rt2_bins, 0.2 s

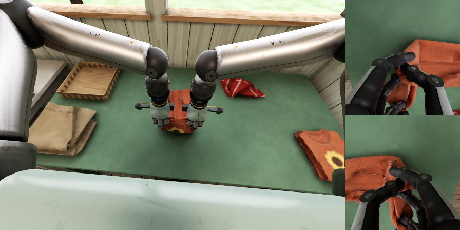R 425 -65 120, -1 0 -100, -100 -2 1, 0, tips 0 -5 139, 23 -13 139, 0 11 150, -23 -12 141. L 424 77 121, -1 0 -100, 100 2 -1, 0, tips 0 4 140, 23 12 140, 0 -13 148, -23 6 143. Base. Head 5 57. Camera 125 5 652, 54 4 -84, 8 -100 0

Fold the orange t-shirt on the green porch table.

0 139 128 137 128 128 128 255 128 128 128 128 128 128 128 128 128 128 128 128 140 129 137 128 128 128 255 128 127 128 128 128 128 128 128 128 128 128 128 128 128 128 128 128
